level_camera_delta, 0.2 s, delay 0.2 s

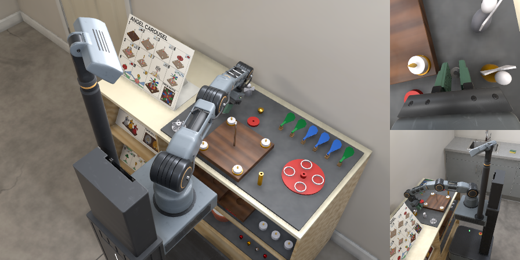R 99 1372 1301, -43 81 -40, -67 1 74, 20. Base. Camera 1421, -2 76 65, 100 2 0

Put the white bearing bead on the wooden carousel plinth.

R517428436500517500496 B500500500
